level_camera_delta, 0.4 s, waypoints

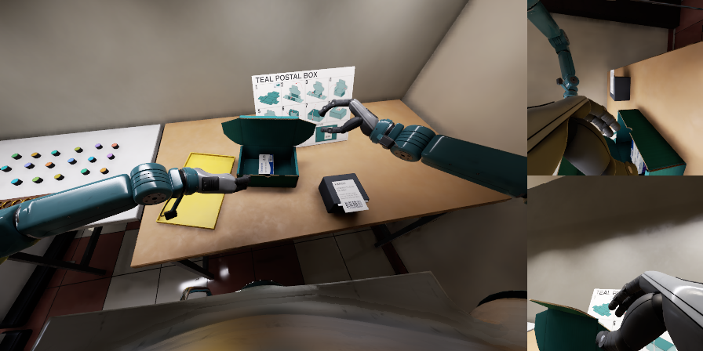R 183 329 444, -82 51 27, -7 -55 83, 35, tips 15 22 125, 21 72 126, 4 71 125. L -90 439 303, 20 71 68, -98 12 16, 52, tips 15 -13 124, 21 -80 125, 4 -80 125. Base. Head -6 54. Camera 1417, 0 81 59, 100 0 0

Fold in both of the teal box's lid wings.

R510520509594473433499t500501500i500501500m500500499 L500501500500500500501t500500500i500499500m500500500 B500500500
